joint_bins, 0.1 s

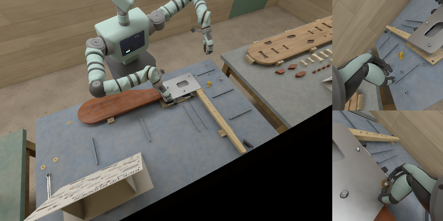R joints 88 48 -74 113 75 -90 118, 529 -43 41, 0 14 -99, 100 0 0, 15, tips 14 20 90, 15 57 91, 5 38 53. L joints 82 111 -66 124 106 -59 45, 467 354 151, 1 0 -100, -98 20 -1, 12, tips 13 -27 104, 18 -52 105, 3 -51 105. Torso joints 191. Base. Camera 982 -403 845, -41 31 -85, 64 77 -3

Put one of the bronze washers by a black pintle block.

129 128 128 129 130 127 128 56 128 127 128 128 129 128 128 128 128 128 128 128 128 128 128 128 41 128 128 128 128 128 128 128 128 128 128 128 128 128
